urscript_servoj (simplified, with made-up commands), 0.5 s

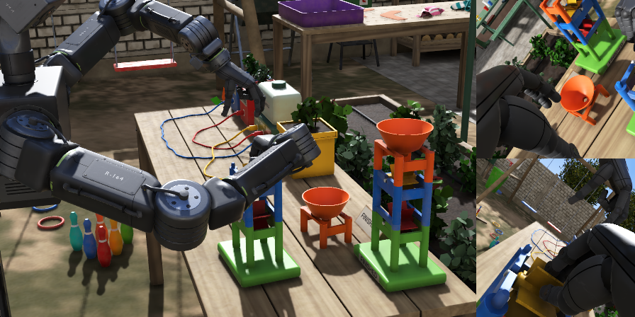R joints 67 32 -60 77 128 -71 -63, 525 -30 241, -15 48 -86, -11 86 50, 0, tips 13 31 104, 20 44 106, 5 45 105, -9 36 47, -18 35 43. L joints 129 43 -116 113 87 -58 55, 521 119 327, -1 0 -100, -96 29 1, 64, tips 12 0 106, 20 -76 106, 6 -78 105, -8 -34 55, -18 -32 50. Torso joints 691. Base. Camera 253 -1428 795, 15 92 -35, 98 -18 -4
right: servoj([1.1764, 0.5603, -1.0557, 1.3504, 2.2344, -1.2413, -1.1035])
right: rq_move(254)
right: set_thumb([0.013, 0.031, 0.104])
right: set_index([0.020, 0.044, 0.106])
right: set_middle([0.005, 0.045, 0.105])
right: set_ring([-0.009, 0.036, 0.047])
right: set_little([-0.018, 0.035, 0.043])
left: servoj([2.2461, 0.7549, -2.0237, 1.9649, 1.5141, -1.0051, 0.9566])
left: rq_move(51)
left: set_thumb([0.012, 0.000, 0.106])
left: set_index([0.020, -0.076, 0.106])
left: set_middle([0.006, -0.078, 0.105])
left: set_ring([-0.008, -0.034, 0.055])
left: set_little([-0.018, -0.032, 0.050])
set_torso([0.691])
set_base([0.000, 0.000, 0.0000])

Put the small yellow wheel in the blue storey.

right: servoj([1.1748, 0.5600, -1.0565, 1.3514, 2.2338, -1.2403, -1.1039])
right: rq_move(170)
right: set_thumb([0.013, 0.019, 0.104])
right: set_index([0.019, 0.060, 0.105])
right: set_middle([0.005, 0.059, 0.105])
right: set_ring([-0.009, 0.034, 0.052])
right: set_little([-0.018, 0.034, 0.045])
left: rq_move(145)
left: set_thumb([0.012, -0.015, 0.105])
left: set_index([0.020, -0.062, 0.106])
left: set_middle([0.006, -0.062, 0.105])
left: set_little([-0.017, -0.032, 0.049])
set_base([0.000, 0.000, 0.0002])
